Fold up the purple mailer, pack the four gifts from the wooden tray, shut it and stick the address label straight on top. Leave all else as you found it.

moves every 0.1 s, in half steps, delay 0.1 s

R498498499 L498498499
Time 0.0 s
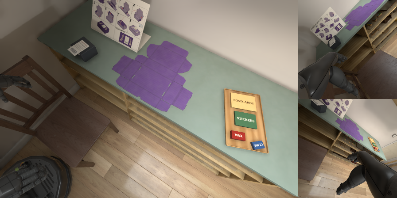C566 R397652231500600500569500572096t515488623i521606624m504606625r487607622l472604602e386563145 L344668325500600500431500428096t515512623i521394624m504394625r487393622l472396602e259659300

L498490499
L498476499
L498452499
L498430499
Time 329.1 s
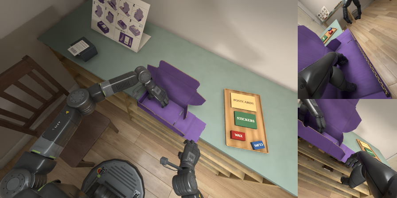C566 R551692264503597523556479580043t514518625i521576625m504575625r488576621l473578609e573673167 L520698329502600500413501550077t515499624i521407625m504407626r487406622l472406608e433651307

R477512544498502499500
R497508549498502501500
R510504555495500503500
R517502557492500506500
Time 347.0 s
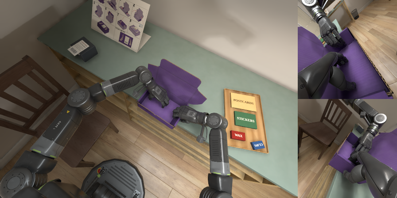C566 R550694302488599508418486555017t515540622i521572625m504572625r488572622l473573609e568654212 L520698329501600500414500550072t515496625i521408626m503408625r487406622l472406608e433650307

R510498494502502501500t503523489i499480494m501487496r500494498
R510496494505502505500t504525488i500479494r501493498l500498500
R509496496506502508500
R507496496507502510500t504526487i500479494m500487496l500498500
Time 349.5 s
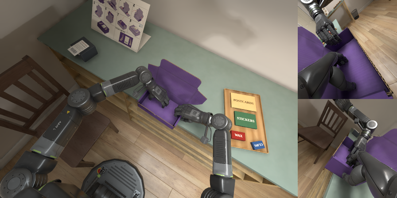C566 R551688303482598512419478555029t515527623i520571625m504571625r488572621l473575609e568653212 L520698329501600500414500550073t515496625i521408626m504408625r487406622l472406608e433650307

R506456502493500490500r500498500
R511468497494500490500
R515480492494500490500
R513494491
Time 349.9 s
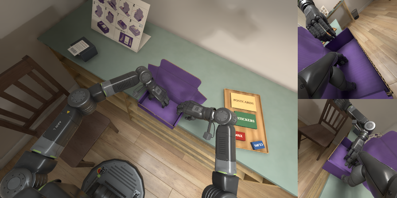C566 R553679303489599508418486556030t515524624i521569626m504569625r488570621l473572609e567647214 L520698329501600500414500550073t515496625i521408626m503408625r487406622l472406608e433650307

R508506494
R503514497
R501516498
R500514500
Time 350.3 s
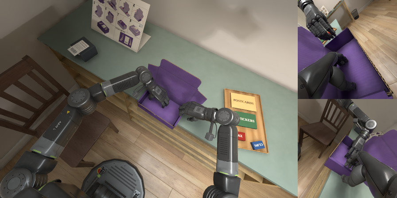C566 R555680302491599506418489556030t515524624i521569626m504569625r488569621l473572609e568646214 L520698329501600500414500550073t515496625i521408626m504408625r487406622l472406608e433650307

R500514500e501500498
R500518500
R500522500m499501501
R501526498
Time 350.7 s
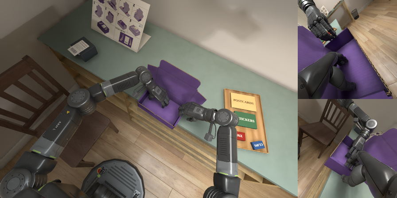C566 R555681302491599507418488556029t515524624i521569626m505569624r488569621l473572609e568646213 L520698329501600501414500550073t515496625i521408626m503408625r487406622l472406608e433650307

R502526499
hold
Ri500501500m500502503
Rm500503503
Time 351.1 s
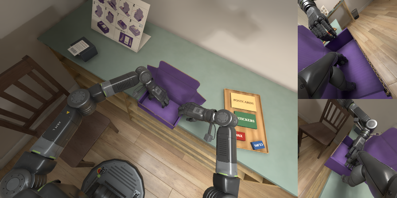C566 R554682302490599508418487555029t515524624i521569625m504568623r488569621l473572609e568647213 L520698328501600501414500550073t515496625i521408626m503408625r487406622l472406608e434650307

hold
Rm499503504
Rm499504504
hold
Rm500505504 L494522500t501490500i500509500m501506500r500510500l500508502
Ri500499499 L496516499t502474498i500518499m501510500l500508502
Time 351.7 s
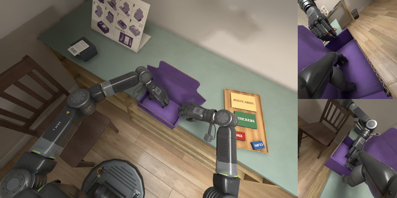C566 R554682302490599508418487555030t515524624i521570625m504568624r488569621l473572609e568647213 L520698328501600501414500550073t515496625i521408626m503408625r487406622l472407608e434650307

Ri500499500m500505505 L496500499t503457492i500526498m501515499l500505501
Ri500499500 L498478501t504455489i500527497m501515499r500505500l499501499
Rm499506505 L495446503t503467486i500526494m500518497r500509500l499505498
Rm499507505 L493416502501502498500t502481491i500520494m500518497r500513500l499510498
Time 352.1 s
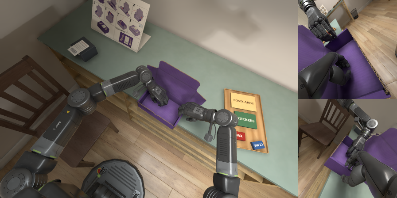C566 R555682302490599508418487555029t515524624i521569625m505567624r488569621l473572609e568647213 L520696329499600500414499550008t518453616i520435623m504425624r487418622l473419611e434650307

L486416504t497527510i501492503m500503502l499507498
Rm499508504 L488446505l500504499
Li500491503r500502500
L498500501
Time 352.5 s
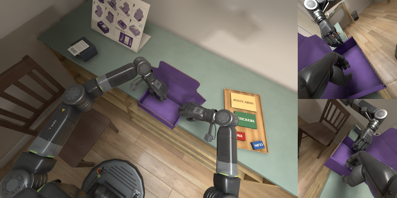C566 R555682302490599509418487555030t515524624i521569625m504568625r488569621l473572609e568647213 L518682329500600501414500551024t515471623i521432625m504432625r487429622l472428609e432643308

Rm499508504
R500498500500500500500 L500498500
hold
Rm499503501
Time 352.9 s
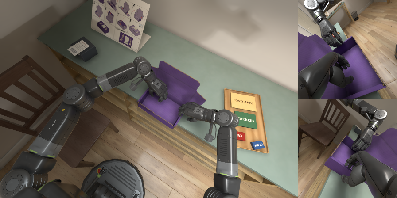C566 R555681302490599509418487555032t515524624i521569625m503574628r488569621l473572609e568647213 L518683330500600500414500551030t515476624i521431626m504431625r487430622l473428609e432643308

Rm501495497
Rm501494497 L495498496
R497500497
R499510498498500499500m500498499 L489490501499502498500
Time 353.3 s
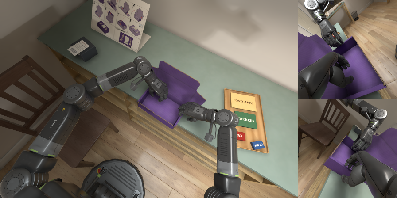C566 R555681302490599509418487555030t515524624i521569625m504570626r488569621l473572609e569647212 L518682330500600501414499551030t515476624i521431626m504431625r487430622l473428609e432643308

R497522495495502496500 L479474507497504497500
R497522495 L462470516495506495500
L446480529494508492500
R501506498498500499500 L436494536494508490500
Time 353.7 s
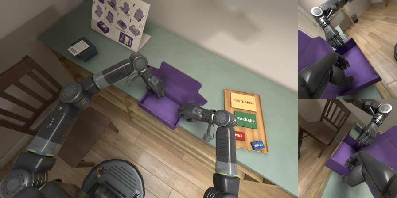C566 R555685301492599506418489556030t515524624i521569625m504569625r488569621l473572609e568648212 L513678332503600499416503554030t515476624i521431626m504431625r487430622l473428609e429642309

L434496535493508490500
L444500530
L459508522497504497500
L476512512
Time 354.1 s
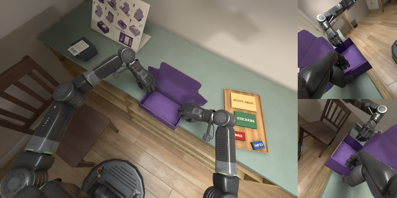C566 R555685301492600506418490556030t515524624i521569625m504569625r488569621l473572609e568648212 L501678339508600495419510557030t515476624i521431626m504431625r487430622l473428609e421644311

L486516506
L493516502
L498516499e502500499
L499516498e502502499
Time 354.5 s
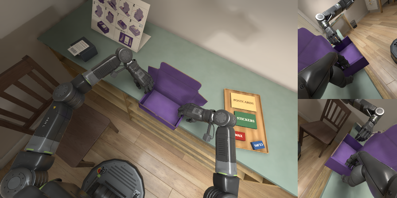C566 R555685301492600506418490556030t515524624i521569625m504569625r488569621l473572609e568648212 L499681341509599494419511558030t515476624i521431626m504431625r487430622l473428609e419646312

L499516498
L499522498i500499500
L499526498
hold
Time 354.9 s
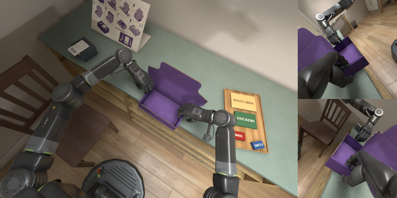C566 R555685301492599506418490556030t515524624i521569625m504569625r488569621l473572609e568648212 L499681340510599494419512558028t515476624i521432625m504432625r487430622l473428609e419646312

L498526499i500497501m500498501
R500500500
Lm499497501
Li500496502
hold
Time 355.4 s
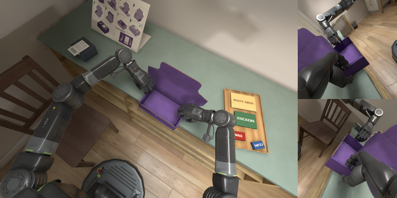C566 R555685301492599506418490556030t515524624i521569625m504569625r488569621l473572609e568648213 L499682340511599493419513558029t515476624i521432624m504432625r487430622l473428609e419646311

Li501496502m500497502
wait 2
Li501496501m500497501
R500496500
Li500495501
hold
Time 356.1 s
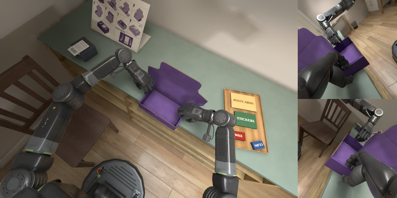C566 R555685301492599506418490556030t515524624i521569625m504569625r488569621l473572609e568648213 L499681340511599493419513558029t515476624i521432625m504431625r487430622l473428609e419646311

Li500495502
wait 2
L499520498m500497501
L499514496
L500504494503498505500i500495501
L502496492
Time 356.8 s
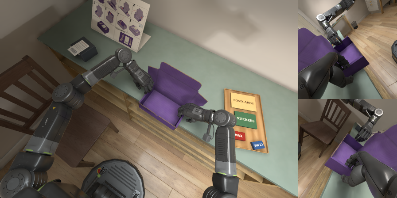C566 R555685301492600506418490556030t515524624i521569625m504569625r488569621l473572609e568648213 L499681341510599493419513558030t515476624i521431626m504430626r487430622l473428609e419646312

L507494491m500498501
L509494490m500501500
L507500491i500500499m500502499
R497498497 L502508494i500503499m500502499
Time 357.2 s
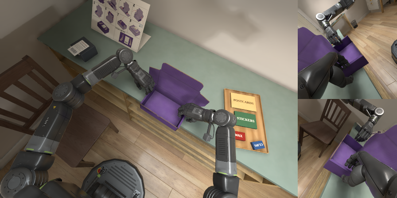C566 R555685302492600506418490556030t515524624i521569625m504569625r488569621l473572609e568648212 L500681340509599494419511557033t515476624i521427627m504428626r487430622l473428609e419646312

L499514498i500503499
L498518499i500502500m500501500
L498520499
L498522499i500502500
